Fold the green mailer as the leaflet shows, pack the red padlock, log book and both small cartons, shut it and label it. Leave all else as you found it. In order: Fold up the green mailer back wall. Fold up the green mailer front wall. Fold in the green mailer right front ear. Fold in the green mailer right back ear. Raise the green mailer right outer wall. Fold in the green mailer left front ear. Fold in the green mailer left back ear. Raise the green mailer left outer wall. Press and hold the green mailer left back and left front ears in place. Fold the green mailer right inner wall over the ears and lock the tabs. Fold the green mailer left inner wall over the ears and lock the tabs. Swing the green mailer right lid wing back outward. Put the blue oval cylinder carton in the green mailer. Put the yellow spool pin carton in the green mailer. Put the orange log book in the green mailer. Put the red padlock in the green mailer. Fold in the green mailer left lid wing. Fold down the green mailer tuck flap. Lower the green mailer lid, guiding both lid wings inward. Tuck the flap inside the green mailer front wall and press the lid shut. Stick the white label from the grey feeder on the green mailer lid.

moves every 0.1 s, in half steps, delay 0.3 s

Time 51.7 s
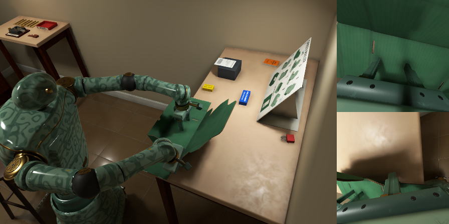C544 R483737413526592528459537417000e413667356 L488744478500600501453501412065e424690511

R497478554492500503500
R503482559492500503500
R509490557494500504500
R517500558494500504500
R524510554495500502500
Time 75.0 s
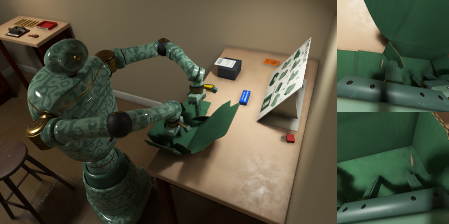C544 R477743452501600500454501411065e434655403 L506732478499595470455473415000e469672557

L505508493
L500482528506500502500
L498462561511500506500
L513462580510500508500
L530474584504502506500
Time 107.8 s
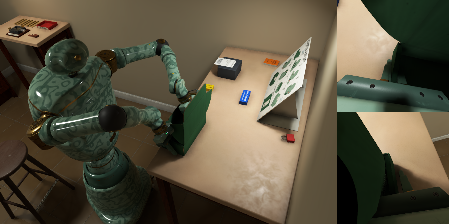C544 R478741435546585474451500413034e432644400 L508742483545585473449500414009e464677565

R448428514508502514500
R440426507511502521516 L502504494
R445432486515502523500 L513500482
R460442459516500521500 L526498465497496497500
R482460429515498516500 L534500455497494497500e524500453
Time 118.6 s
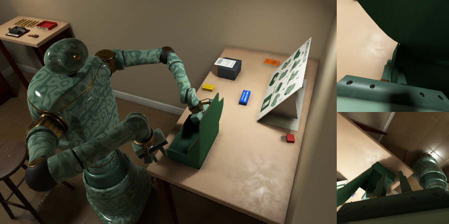C544 R466694393522597512410525464030e393640347 L521742465547585475454500411009e472678545

hold
L497504501 B501501499
R497500501 L495504502498498495500 B501503497
R497500501500498500500 L492504503 B502504495
R497498501 L492504505497498497500 B503505494
R496498500500498500500 L489504507497496497500 B504507493
R496500499500496500500 L487504506 B504508492
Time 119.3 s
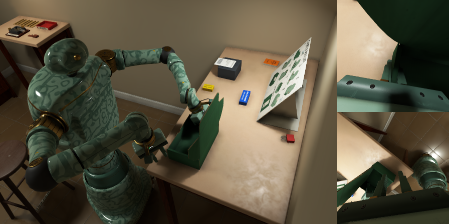C544 R466694393522597512410525464030e393640348 L521742465547585475454500411009e473678545

R496500500 L486504508498494495500 B505509491
R494498500500496500500 L484504509 B506510490
R494498500500494500500 L482504508498494495500 B506512488
R495500502500494500500 L481504510497494497500 B506513487
R493500502500494500500 L481504510498494495500 B507513486
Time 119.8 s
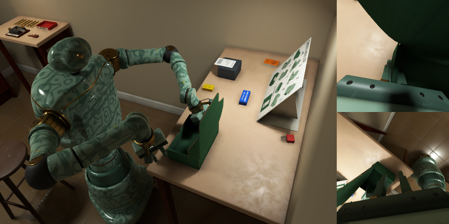C544 R466694393522597512410525464030e392640349 L521742465547585475454500411009e477678546

R492500499500494500500 L479504511500494496500 B508514486
R493500497500494500500 L479504511500494496500 B508514486
R494500500500494500500 L478504513497494497500 B508515485
R493498502500494500500 L478504513498494495500 B508515484
R493498502500494500500 L478504513498494495500 B508515484
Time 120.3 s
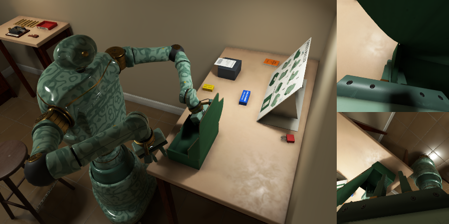C544 R466694393522597512410525464030e390640352 L521742464547585476454500411009e485678548

R491498501500494500500 L478504513498494495500 B508515485
R492500499500494500500 L478504513498494495500 B508515485
R494500500499494502500 L478504513498494495500 B508515485
R493500502499494502500 L479504511498494495500 B508515485
R493500502500494500500 L479504511498494495500 B508514485
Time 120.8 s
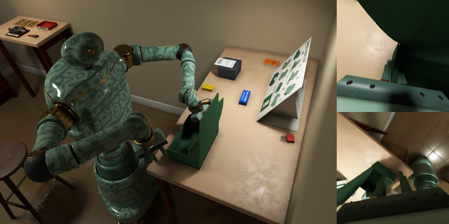C544 R466694394522597512410525464030e388641356 L521742465547585475454500411009e497678549

R494500500 L481504512498494495500 B507513486
R493500497500496500500 L483504511 B506512487
R492498499500494500500 L484504509498496495500 B506512488
L484504509498496495500e503500499 B506511489
R497500501500496500500 L486504508498496495500e503500499 B505510491
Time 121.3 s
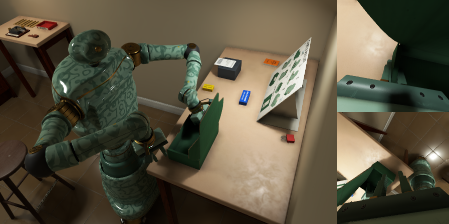C544 R466694394522597512410525465030e387641359 L521742465547585475454500411009e505679548

R496500499 L489504507 B504508492
R496498500500498500500 L492504505498498495500 B504507493
R496500500500498500500 L493504506498498495500 B503505494
L496504505 B502504496
R498500499500498500500 B501503497
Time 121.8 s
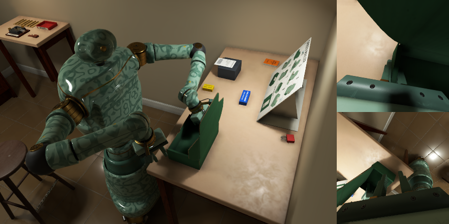C544 R466694394522597512410525465030e386642363 L521742465547585475454500411009e514678546

L499504502
L501504503498500495500
hold
hold
hold
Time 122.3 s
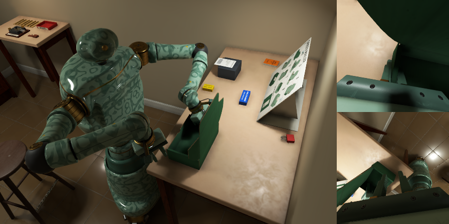C544 R466694394522597512410525464030e385642363 L521742465547585475454500411009e515679546

L500500500500500500500
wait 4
L499500502500500500525
hold
hold
hold
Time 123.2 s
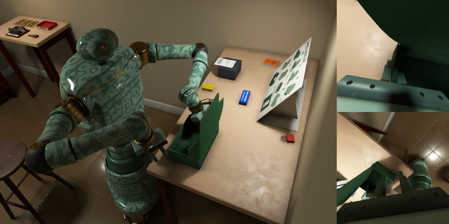C544 R466694394522597512410525464030e385642363 L521742465546585475454500411009e515678546

L499482502
L497448503
L487420512500502506500
L468412528502502518500
L461416547502496524540
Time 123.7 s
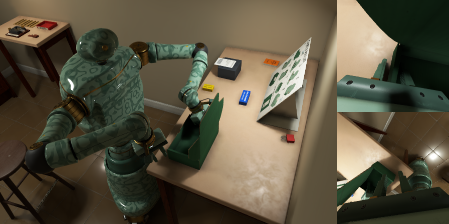C544 R466694394522597512410525464030e385642363 L521741465546585476454500411034e515678546

L463424563500484528500
L485440567500466523500
L513464563497448514500
L538484557497438507500
L553494557496436505500
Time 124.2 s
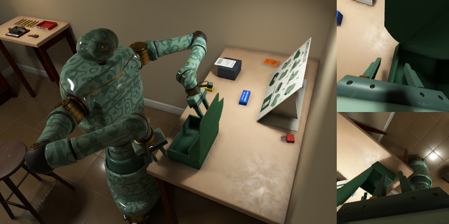C544 R466694394522597512410525464030e385642363 L515720474534591477458493409075e514665556

L567500560497436507500
L577508561495436513500
L586516560496440518500
L593520559495444519500
L594520557493446519500
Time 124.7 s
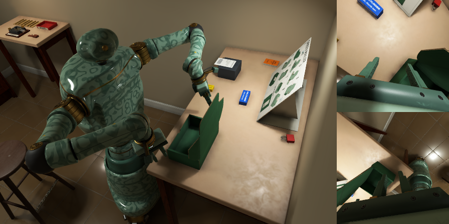C544 R466694394522597512410525464030e385642363 L527716490533594494515488402074e510661567

L594520557493446519500
L595520555493446519500
L595522553492446521500
L595522553492446521500
L597522554492446521500
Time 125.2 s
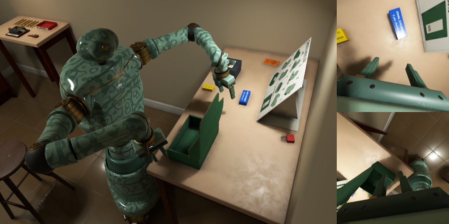C544 R466694394522597512410525464030e385642363 L548720504519598501559490420074e510663570

L574516541494458515500
L538508519498478506500
hold
L498498499
hold
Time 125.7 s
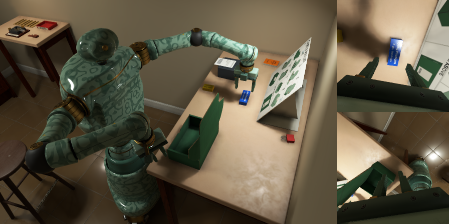C544 R466694394522597512410525464030e385642363 L572726517500600500590500456074e513666560

L501518503500498500497
L503548508500494500500
L505568508500494500497
L504568506e501522492
L500556500500498500497
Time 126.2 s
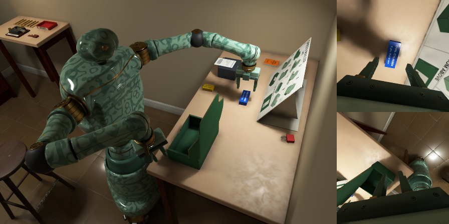C544 R466694394522597512410525464030e385642363 L573727518500600500591500459071e514666559

L498544499
L498530499500500500497
L499514502
hold
hold
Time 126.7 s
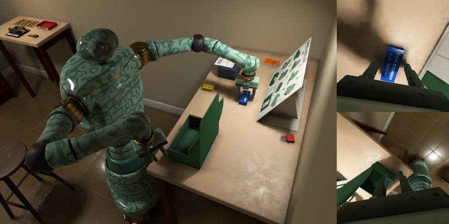C544 R466694394522597512410525464030e385642363 L574743519500600500593500462065e514672556

L500498500498500499497
hold
L499500502500500500497
hold
L498498499501500498497
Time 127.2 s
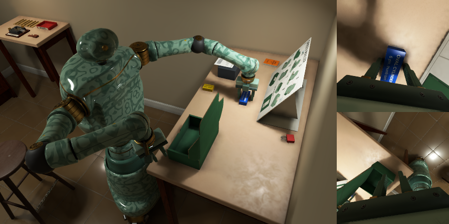C544 R466694394522597512410525464030e385642363 L574745519500600500593500462059e514673556

L498498499
L499498502500500500497
hold
L500500500500500500497
hold
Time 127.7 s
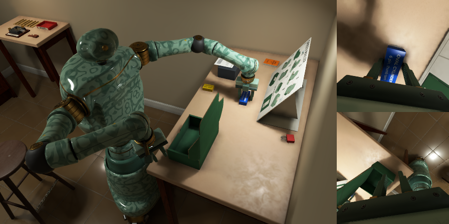C544 R466694394522597512410525464030e385642363 L574745519501600500593499462053e514673557

L498498499500500500497
hold
L500498500500500500497
hold
L500500500500500500497
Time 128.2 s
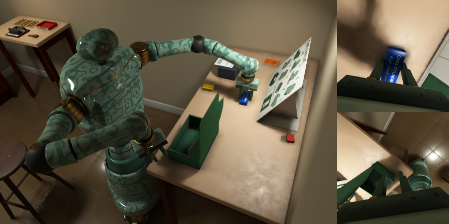C544 R466694394522597512410525464030e385642363 L574745519500600500593500462044e514673556

hold
hold
hold
hold
hold
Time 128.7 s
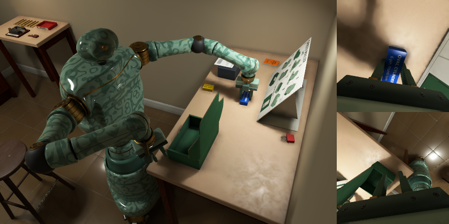C544 R466694394522597512410525464030e385642363 L574745519500600500592500462040e514673556

L497470501
L497440501500502500500
L500408500500512500500
L496392499500524500500
L482390491501536498500
L462402481501546498500
L435434467500554500500
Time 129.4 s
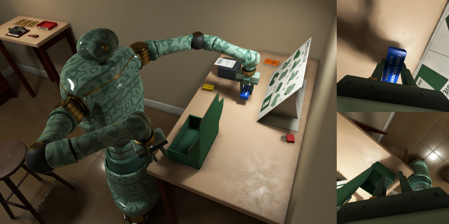C544 R466694394522597512410525464030e385642363 L574732519500600500590500457040e514669558

L416464456500560500500
L405486447500562500500
L401494445500564500500
L399498445500564500500
L399498445500562500500
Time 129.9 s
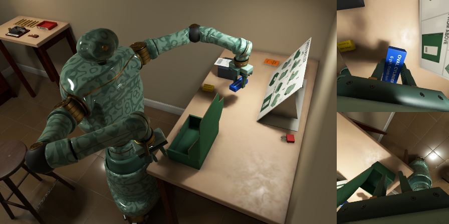C544 R466694394522597512410525464030e385642363 L560715511501600500563500422040e511661565

L398498442501562503500
L399500440501562503500
L403500435499560502500
L412502428500554500500
L422504417500544500500
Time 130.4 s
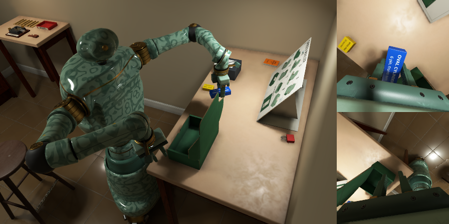C544 R466694394522597512410525464030e385642363 L534714497501600500512500401040e511662566

L432506408499534502500
L443508402499526502500
L449508397499520502500
L452508396499518502500
L454508395500516500500
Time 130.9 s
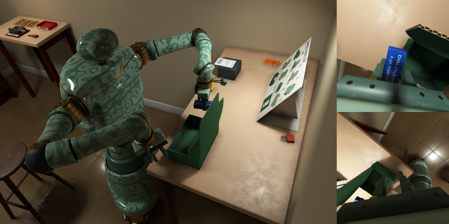C544 R466694394522597512410525464030e385642363 L514716477500600500472500404040e515661552

L456510396500516500500
L458508403498516499500
L472504438
L488500474
hold
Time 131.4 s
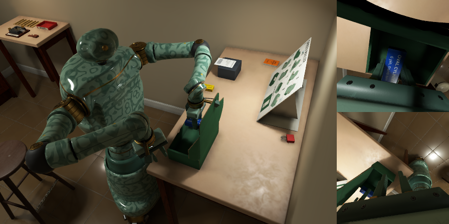C544 R466694394522597512410525464030e385642363 L503719450500600501457501410040e515662524

hold
hold
hold
hold
L499496504
